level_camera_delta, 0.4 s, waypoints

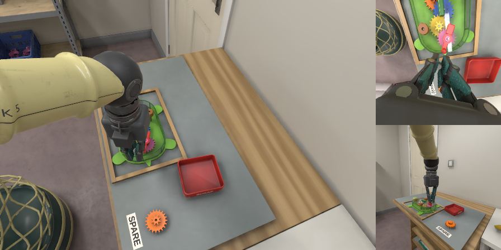R -98 474 262, 1 100 1, 100 -1 -9, 9. Camera 594, 5 81 58, 100 -6 0

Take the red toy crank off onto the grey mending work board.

R482550421498499501491
